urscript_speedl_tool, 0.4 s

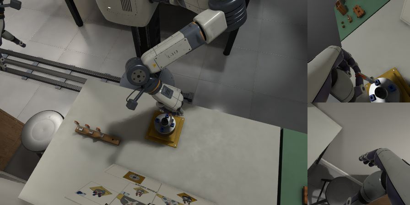R -563 543 520, 0 100 0, -32 0 -95, 96, tips 15 -12 123, 21 106 124, 4 106 125, -13 107 122, -28 104 102. L 22 675 325, 6 100 -4, -94 7 34, 0, tips 17 -35 106, 19 -54 108, 7 -44 64, -10 -41 57, -20 -38 54. Camera 834, -6 87 48, 100 7 0

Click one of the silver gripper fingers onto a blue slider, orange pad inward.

speedl(in_tool([0.000, 0.000, 0.000, 0.00, 0.00, 0.00]), a=5) # right
rq_move(0) # right
set_thumb([0.000, 0.000, 0.000]) # right
set_index([0.000, 0.000, 0.000]) # right
set_middle([0.000, 0.000, 0.000]) # right
set_ring([0.000, 0.000, 0.000]) # right
set_little([0.000, 0.000, 0.000]) # right
speedl(in_tool([-0.003, -0.003, 0.017, 0.01, -0.01, -0.03]), a=5) # left
rq_move(254) # left
set_thumb([0.000, 0.000, 0.000]) # left
set_index([0.000, 0.000, 0.000]) # left
set_middle([0.000, 0.000, 0.000]) # left
set_ring([0.000, 0.000, 0.000]) # left
set_little([0.000, 0.000, 0.000]) # left
